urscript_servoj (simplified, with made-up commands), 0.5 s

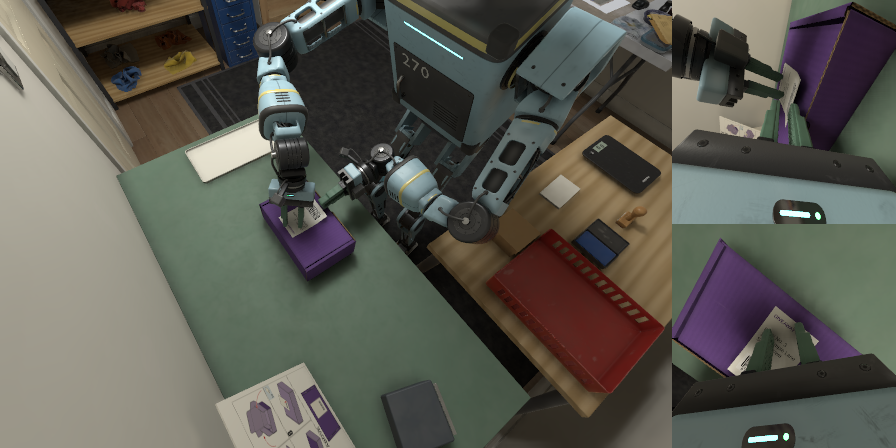R joints 95 16 -92 79 67 -62 23, 573 -2 90, 25 24 -94, 70 -72 1, 30. L joints 71 19 -102 109 -31 -89 9, 471 9 101, 96 -11 -26, -26 2 -97, 13. Torso joints 444. Base. Camera 789 378 857, -35 -34 -87, -75 66 4
right: servoj([1.6625, 0.2711, -1.6018, 1.3761, 1.1643, -1.0825, 0.4029])
right: rq_move(185)
left: servoj([1.2435, 0.3285, -1.7879, 1.8970, -0.5360, -1.5590, 0.1611])
left: rq_move(224)
set_torso([0.444])
set_base([0.000, 0.000, 0.0000])

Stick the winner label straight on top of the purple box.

right: servoj([1.6744, 0.2893, -1.6012, 1.4380, 1.1589, -1.1080, 0.4454])
left: servoj([1.2777, 0.5633, -1.8318, 2.2135, -0.5758, -1.6369, 0.1287])
set_base([0.000, 0.000, -0.0003])
